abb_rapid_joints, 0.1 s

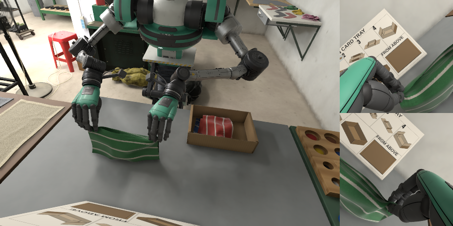R joints 44 42 -41 107 22 -53 37, 621 -147 904, 39 8 -91, 89 22 40, 0, tips 15 38 125, 22 53 126, 4 53 126, -13 47 121, -28 49 109. L joints 68 38 -71 103 16 -56 62, 622 54 905, 40 -10 -91, -89 20 -41, 0, tips 14 -37 124, 21 -49 125, 4 -50 126, -12 -47 122, -28 -49 109. Torso joints 228. Base. Camera 1024 159 1357, -76 -10 -65, -17 98 5
T_ROB_R: MoveAbsJ [44.5,42.5,-41.5,107.1,22.0,-52.7,37.3], vmax, fine, tool0;
T_ROB_R: g_MoveTo 0.0;
T_ROB_R: Set_thumb [15.1,38.4,125.1];
T_ROB_R: Set_index [22.1,52.8,126.3];
T_ROB_R: Set_middle [3.8,53.3,126.2];
T_ROB_R: Set_ring [-12.6,47.1,121.2];
T_ROB_R: Set_little [-28.0,49.2,109.3];
T_ROB_L: MoveAbsJ [67.7,38.4,-71.3,103.4,15.9,-55.7,62.4], vmax, fine, tool0;
T_ROB_L: g_MoveTo 0.0;
T_ROB_L: Set_thumb [14.1,-37.2,124.4];
T_ROB_L: Set_index [20.5,-49.4,125.3];
T_ROB_L: Set_middle [4.4,-50.4,125.9];
T_ROB_L: Set_ring [-12.4,-47.2,121.7];
T_ROB_L: Set_little [-28.0,-49.1,109.3];
Set_torso [228.1];
Set_base [0.0,0.0,0.0];

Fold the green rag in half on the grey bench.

T_ROB_R: MoveAbsJ [41.6,44.2,-40.9,110.5,19.8,-52.3,39.3], vmax, fine, tool0;
T_ROB_R: Set_thumb [16.1,56.8,118.4];
T_ROB_R: Set_index [20.5,42.1,122.3];
T_ROB_R: Set_middle [4.3,47.2,123.1];
T_ROB_R: Set_ring [-12.5,47.3,121.6];
T_ROB_R: Set_little [-27.8,49.9,109.3];
T_ROB_L: MoveAbsJ [66.3,39.8,-71.6,106.6,13.2,-56.5,64.4], vmax, fine, tool0;
T_ROB_L: Set_thumb [16.6,-52.3,118.9];
T_ROB_L: Set_index [20.1,-40.9,122.3];
T_ROB_L: Set_middle [4.8,-46.4,123.4];
T_ROB_L: Set_ring [-12.4,-47.4,121.7];
T_ROB_L: Set_little [-27.9,-49.3,109.3];
